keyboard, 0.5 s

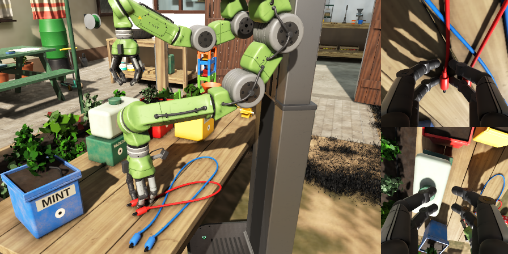R -229 258 1066, 0 100 -1, 98 0 -19, 26, tips 18 -21 147, 18 21 146, -18 21 146, -18 -21 146. L -144 527 724, 1 100 0, 53 0 -85, 15, tips 18 15 147, 18 -16 146, -18 -16 146, -18 17 146. Base. Camera 542, 0 38 92, 100 1 0

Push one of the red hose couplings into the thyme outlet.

L> x15 thumb 0 -7 0 index 0 5 0 middle 0 -3 0 ring 0 3 0
